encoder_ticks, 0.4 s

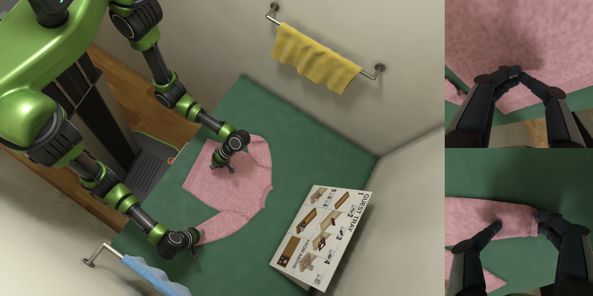R joints 17 0 96 37 -80 112, 492 -277 817, 0 0 -100, -64 -77 0, 57, tips 0 -37 145, 12 37 146, -12 37 147. L joints -12 9 88 39 -110 78, 473 71 838, 0 0 -100, -56 -83 0, 0, tips 0 6 144, 12 -5 146, -12 -5 146. Torso joints 678. Base. Camera 537 -327 2170, -6 34 -94, 91 40 9
2239,2048,3137,2467,1139,3320,57,0,-37,145,12,37,146,-12,37,147,1912,2153,3049,2494,801,2932,0,0,6,144,12,-5,146,-12,-5,146,678,0,0,2048

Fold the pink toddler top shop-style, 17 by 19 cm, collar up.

2239,2048,3130,2468,1142,3317,48,0,-30,144,12,31,146,-12,31,146,1912,2154,3049,2494,800,2932,0,0,-6,137,12,5,141,-12,5,141,677,0,0,2048
